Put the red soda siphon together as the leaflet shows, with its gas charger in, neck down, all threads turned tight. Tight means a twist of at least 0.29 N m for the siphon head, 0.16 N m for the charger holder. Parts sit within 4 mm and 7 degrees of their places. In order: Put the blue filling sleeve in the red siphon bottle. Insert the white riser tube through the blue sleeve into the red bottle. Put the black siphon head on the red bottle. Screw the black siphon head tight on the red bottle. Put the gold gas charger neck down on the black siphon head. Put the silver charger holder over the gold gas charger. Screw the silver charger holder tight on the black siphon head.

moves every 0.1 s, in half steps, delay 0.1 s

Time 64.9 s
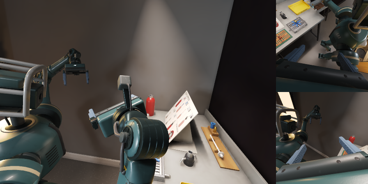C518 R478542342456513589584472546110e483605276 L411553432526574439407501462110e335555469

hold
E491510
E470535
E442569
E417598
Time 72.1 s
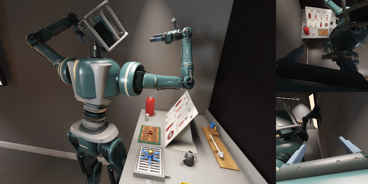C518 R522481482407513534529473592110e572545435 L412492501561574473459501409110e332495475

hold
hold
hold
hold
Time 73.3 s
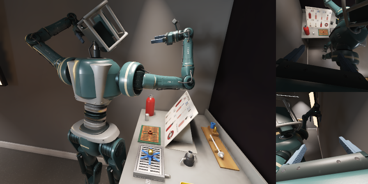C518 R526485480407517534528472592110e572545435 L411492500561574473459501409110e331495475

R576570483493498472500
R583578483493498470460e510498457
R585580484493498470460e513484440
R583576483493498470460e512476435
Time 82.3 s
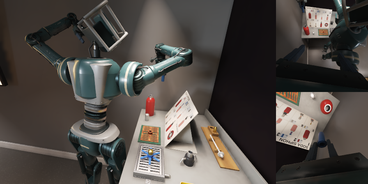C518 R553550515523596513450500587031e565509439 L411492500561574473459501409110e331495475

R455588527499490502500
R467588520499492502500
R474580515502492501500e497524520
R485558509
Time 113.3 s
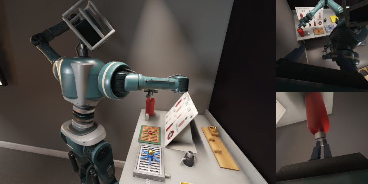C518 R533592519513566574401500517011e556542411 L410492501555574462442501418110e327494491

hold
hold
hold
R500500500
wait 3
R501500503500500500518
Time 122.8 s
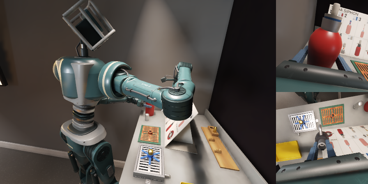C518 R550574413488599507512494599026e532537341 L536620518597518483483500401083e416600495

R482484609499520502500
R484488609499520502500
R484492609498518499500
R486494610498518499500
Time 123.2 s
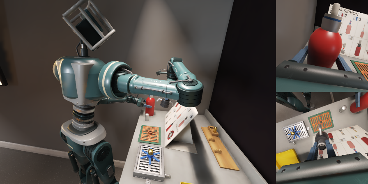C518 R546570437488599507526496596026e548535361 L536620518597518483483500401083e416600495

R489496609497518497500e533482609
R489500609497518497500e525482610
R490500610497518497500e516486611
R491504608497518497500
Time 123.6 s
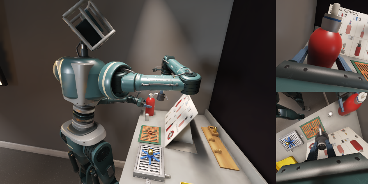C518 R543569461490599506539498592026e556532386 L536620518597518483483500401083e416600495

R493506609498518495500
R491508608496518494500
R493510609497518492500
R494510607497518492500
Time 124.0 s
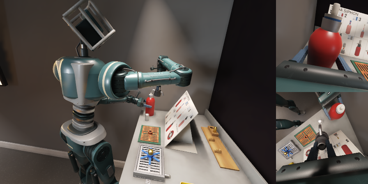C518 R541571485494600503551500586026e556531411 L536620518597518483483500401083e416600495

R495510599496516494500
R495510586498514495500
R497508563500510496500
R500504539500506496500
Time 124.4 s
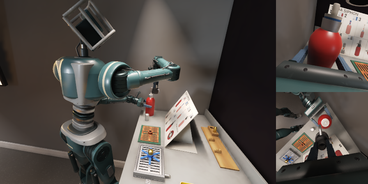C518 R539573507498600500562501579026e548530433 L536620518597518483483500401083e416600495

R502502518
hold
hold
hold
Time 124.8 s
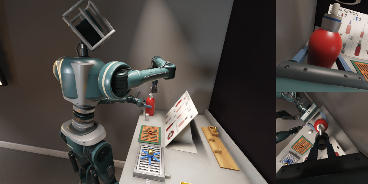C518 R539574512500600500564500577026e545529439 L536620518597518483483500401083e416600495

hold
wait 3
R493500506
R486502514
R477506521
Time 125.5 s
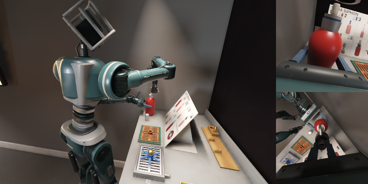C518 R538574513500600500564500577026e545529439 L536620518597518483483500401083e416600495

R474512524
R477520521
R487528512
R493532506
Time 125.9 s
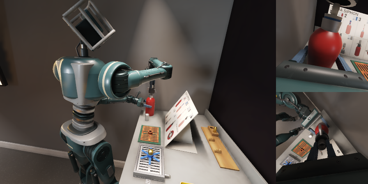C518 R533577518500600500564500577026e542530444 L536620518597518483483500401083e416600495

R497532501
R500528500
R501520498
R500512500
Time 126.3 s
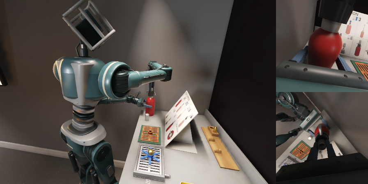C518 R533583518500600500564500577026e541534444 L536620518597518483483500401083e416600495

R500508500
R500506500
hold
hold
R500506500500544500500
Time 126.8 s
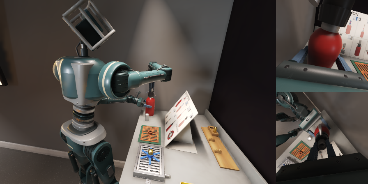C518 R533585518500600500564500577026e541534444 L536620518597518483483500401083e416600495

R500506500500586500500
R498506499501602498500
R500506500501604498500e501496498
R500506500501604498500
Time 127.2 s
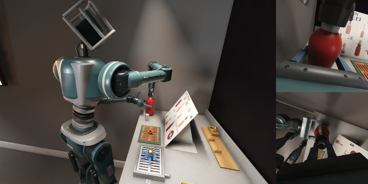C518 R533585518500600500596500527026e541535444 L536620518597518483483500401083e416600495

R500506500501604498500
R500506500501604498500
R500506500501604498500
R502506501500604500500
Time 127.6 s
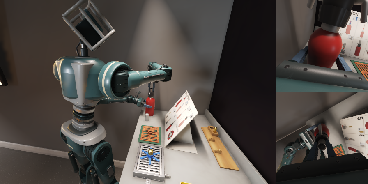C518 R533585518500600500588500452026e541534444 L536620518597518483483500401083e416600495

R500506500500604500500
R500506500501604498500
R501506498501604498500
R501506498500606500500
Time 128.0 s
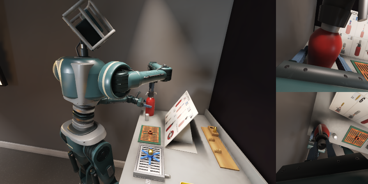C518 R533585518500600500530500405026e542534444 L536620518597518483483500401083e416600495

R500506500500604500500
R500506500500604500500e499496502
R501506498500604500500
R503506499500604500500
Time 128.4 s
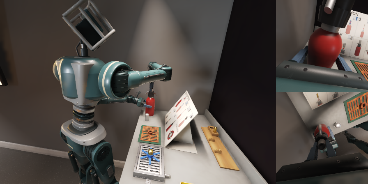C518 R533585518500600500454500411026e541534444 L536620518597518483483500401083e416600495

R501506498500598500500
R501498498501562498500
R501492498501522498500
hold
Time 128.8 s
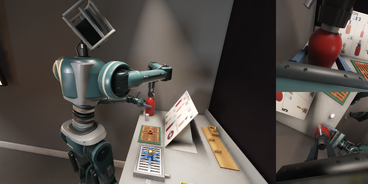C518 R533585518500600500414500449026e542533444 L536620518597518483483500401083e416600495

hold
hold
R500494500500500500511
R500498500500494500500
R500500500498456499500
